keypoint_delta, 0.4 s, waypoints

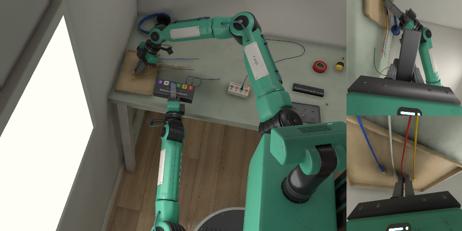R -101 1290 1075, -45 86 -22, 43 0 -90, 5. L 53 1197 899, 0 0 100, -1 -100 0, 30. Camera 1314, 4 84 54, 100 -4 0

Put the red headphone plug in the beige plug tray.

R500500500496500509505500491 L498499500503531499503471499
